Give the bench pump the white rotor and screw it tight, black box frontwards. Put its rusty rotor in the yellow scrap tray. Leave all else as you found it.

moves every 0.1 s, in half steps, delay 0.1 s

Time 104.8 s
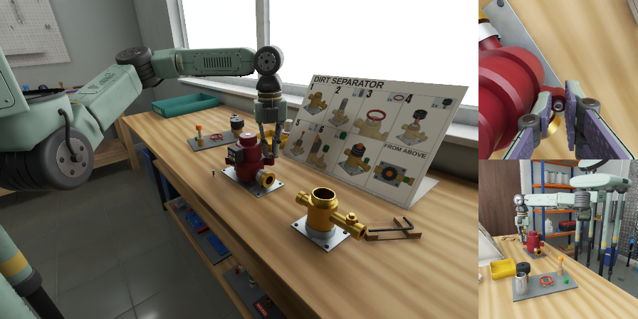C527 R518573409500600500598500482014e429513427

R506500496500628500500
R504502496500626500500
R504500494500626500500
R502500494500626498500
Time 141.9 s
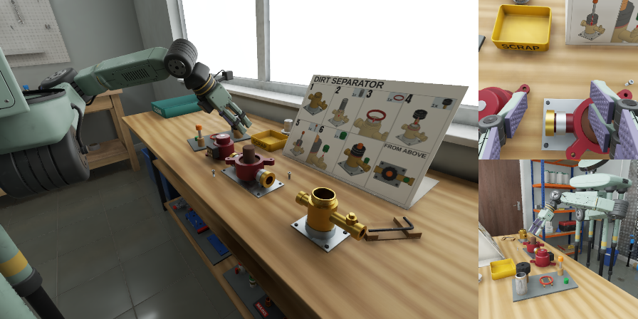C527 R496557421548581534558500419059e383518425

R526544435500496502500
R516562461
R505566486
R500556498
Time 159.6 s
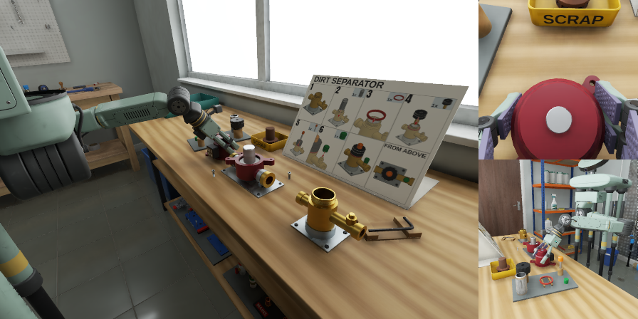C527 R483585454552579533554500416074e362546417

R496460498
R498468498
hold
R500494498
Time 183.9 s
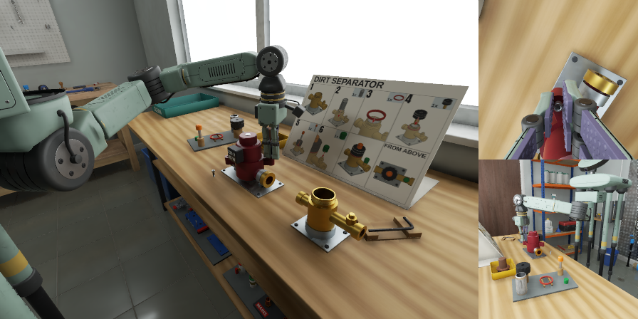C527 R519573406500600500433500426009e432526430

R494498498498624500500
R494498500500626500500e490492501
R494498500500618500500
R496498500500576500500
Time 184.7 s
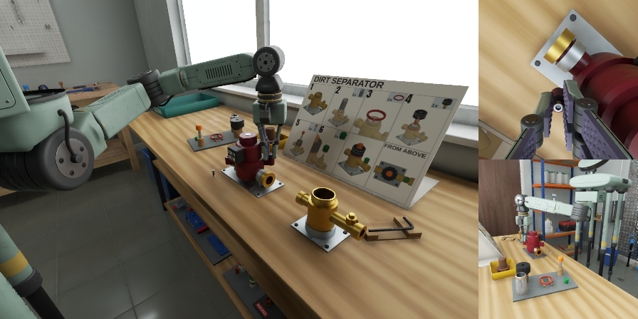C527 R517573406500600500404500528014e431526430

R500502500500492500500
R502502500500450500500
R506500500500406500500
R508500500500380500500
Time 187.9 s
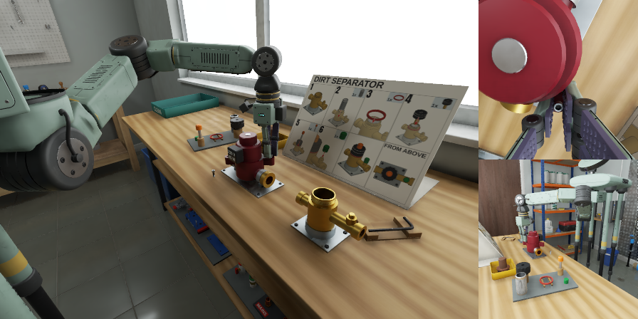C527 R516573408500600500551500586009e427505425

R502498502500550500500
R504498504500596500500
R506498504500620500500
R506498502500624500500e507540512
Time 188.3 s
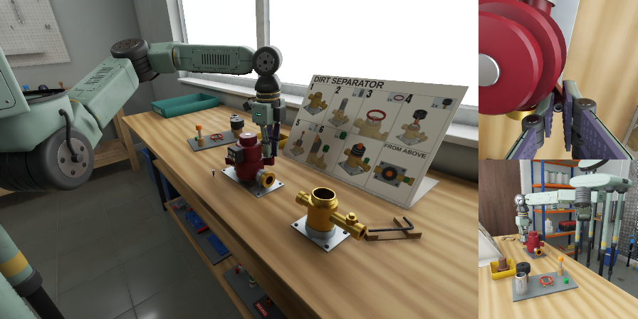C527 R517573409500600500583500556009e428509426

R506498502500626500500
R506500500500624500500
R506500498500626500500
R506500496500624500500
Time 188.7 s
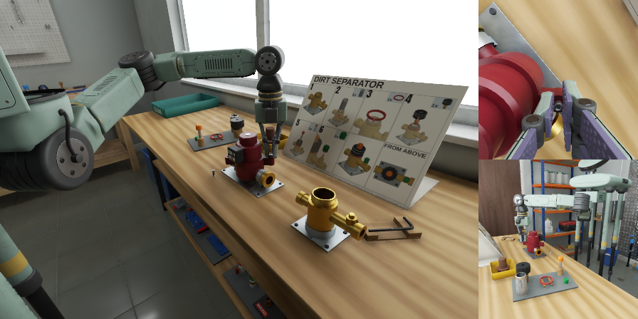C527 R518573409500600500596500471009e430516428

R506500496500626500500
R504500494498628500500
R502500494498628500500
R500500494500626498500
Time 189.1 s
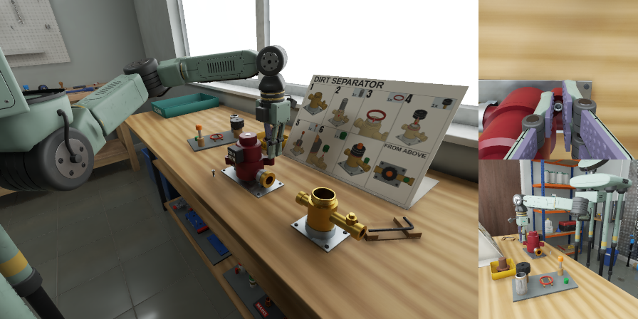C527 R519573408499600500537500407008e432521429

R500500494500624498500
R498500494500624500500
R496500494500626500500e506522502
R496500496500628500500
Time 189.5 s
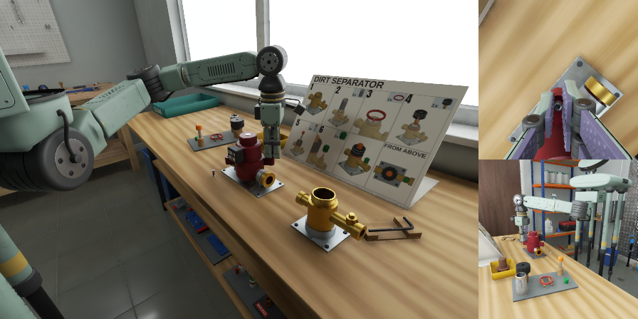C527 R519573407500600500452500412008e432525429

R494500496500628502500
R494498498500626500500e498498500
R494498500500624500500e494488500
R494498500500616500500
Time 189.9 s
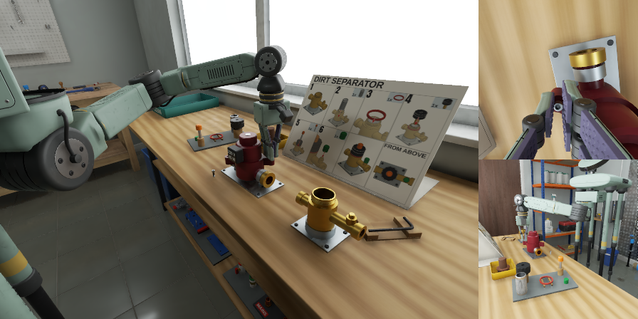C527 R518573406500600500401500484008e431526430

R496498500500578502500
R498498500500532502506
hold
hold
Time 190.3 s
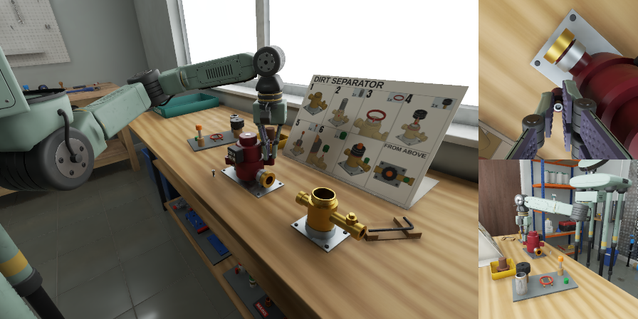C527 R517573406500600500404500529012e431526430

R500502500
R500502500500490500500
R502500500500450500500
R506500500500404500500
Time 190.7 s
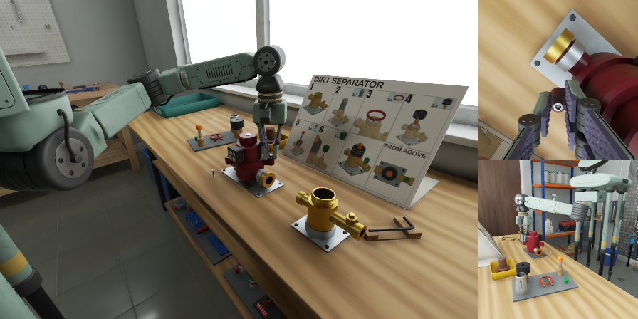C527 R517573406500600500403500523014e431526430

R508500500500378500500
R508500500500376498500
R506500504500374498500
R504500506500374500500
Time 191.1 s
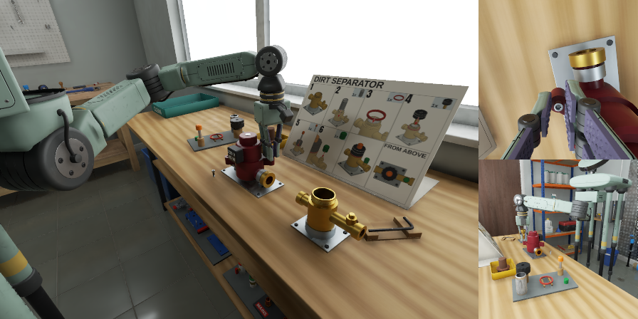C527 R519573406500600500417500444014e431521429

R504498506500374500500
R504500506500374500500
R500500506500376500500
R498500506500374500500
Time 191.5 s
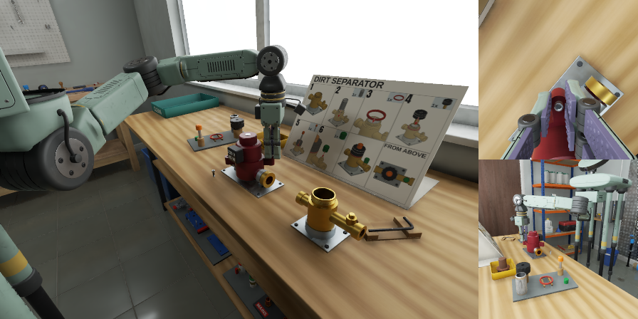C527 R519573407500600500492500400014e431516428

R498498506500374500500
R498498506500374500500
R496500506500376500500
R494500504500372500500e492484496
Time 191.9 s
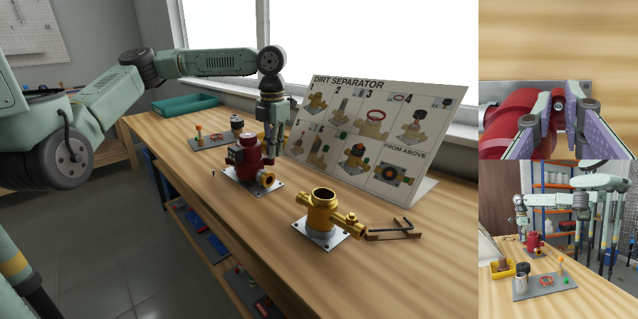C527 R519573409500600500573500431014e430510426

R494500502500374500500e492504504
R494500502500374500500
R494500500500374500500e496502502
R492500498500372500500e494504502
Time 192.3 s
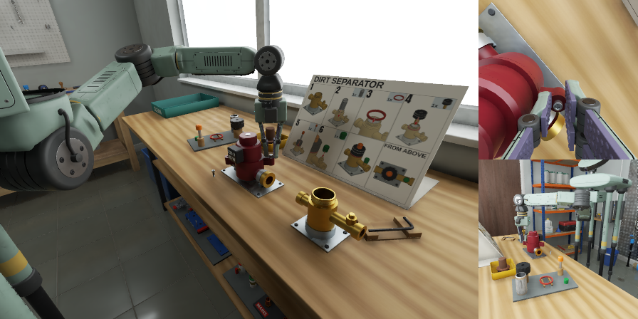C527 R517573409500600500599500514014e428509426

R494500496500374500500e494492498
R496500498500380500493
R496500496500422500500
R498500498500468500500
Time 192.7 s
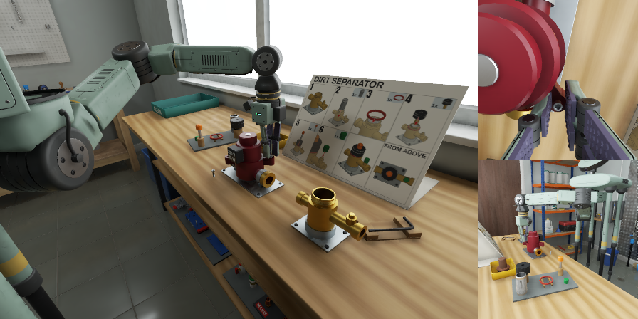C527 R516573409500600500555500583012e427506425

R500500500
hold
hold
R500500500500508500500
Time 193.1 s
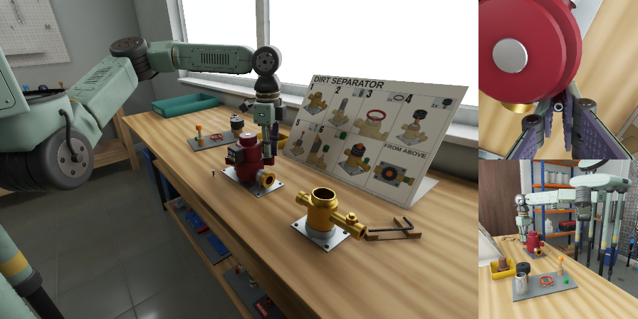C527 R516573408500600500551500586009e427506425

R502500502500550500500
R504500504500596500500
R506500504500620500500
R506500502500624500500
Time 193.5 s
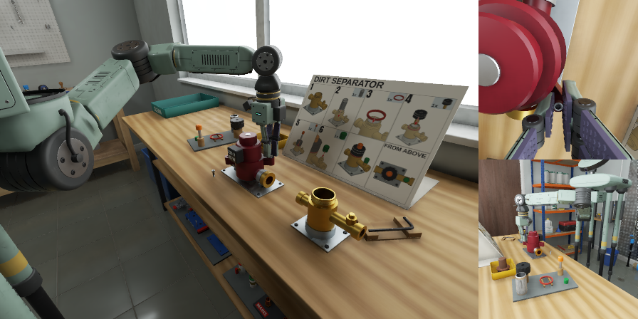C527 R517573409500600500583500556008e428510427

R508500502500628500500
R506500500500626500500
R506500498500626498500e508534508
R506500496500624498500
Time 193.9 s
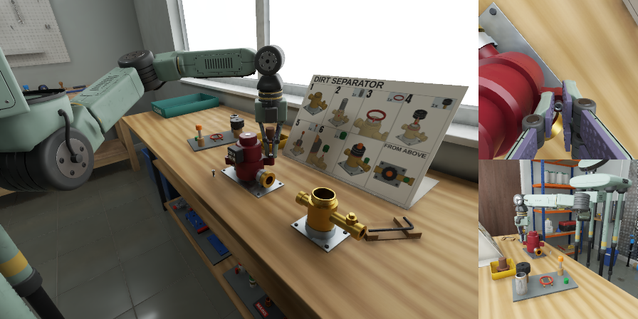C527 R518573409500600500596500470008e430517428

R506500496500624500500
R504500494500624500500
R502500494500626500500
R502500494500624500500
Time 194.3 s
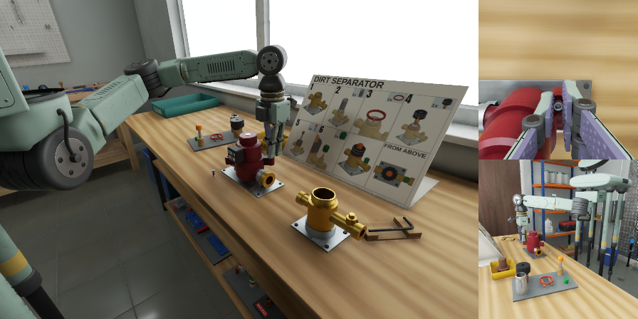C527 R519573408500600500538500407008e432521429

R500500494498628500500
R498500494498624500500
R496500494500624500500e500526504
R496500496500628500500
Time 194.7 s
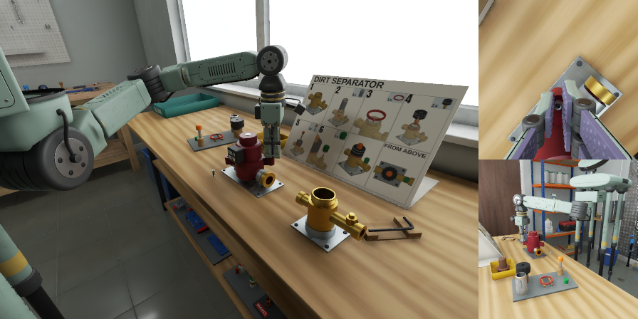C527 R519573407500600500452500412008e432525430

R494500496500628500500
R494500498500626500500e490492501
R494500500500626500500e492484500
R494500500500616500500
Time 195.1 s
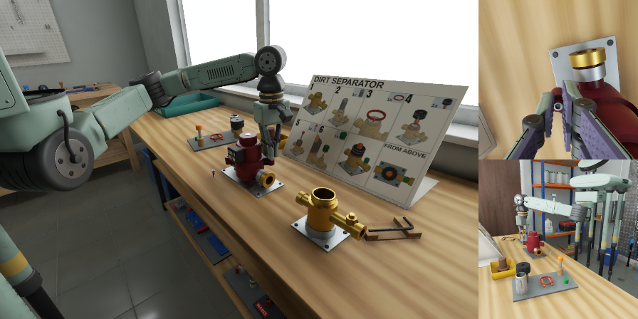C527 R518573406500600500401500484008e431526430

R496500500500576500500
R498500500500532502506
R500500500500506502500
hold
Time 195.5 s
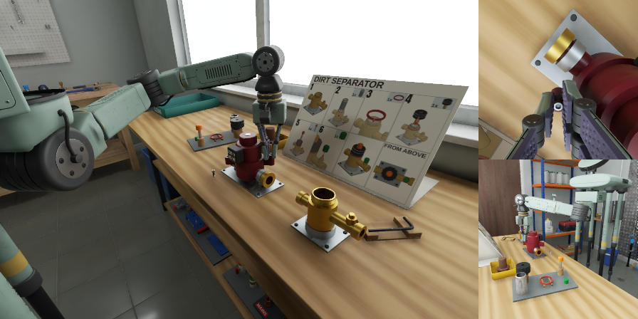C527 R517573406500600500404500528011e431526430

hold
hold
hold
R502500500500454500500
R504500500500408500500
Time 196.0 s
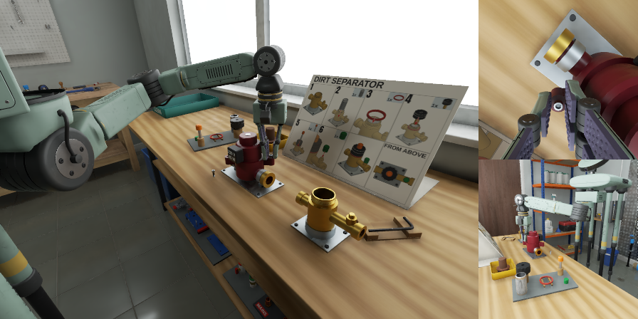C527 R517573406500600500404500526014e431526430

R506500500500386500500
R506500500500384500500
R506500502500384500500
R506500504500384500500
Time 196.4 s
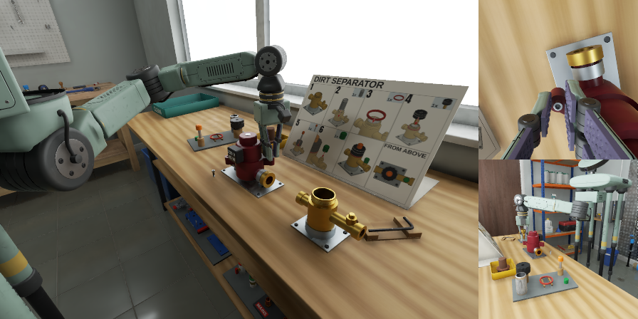C527 R518573406499600500414500449014e432522429

R504498506500384498500
R504500506500382500500
R502500506500384500500
R502500504500384500500
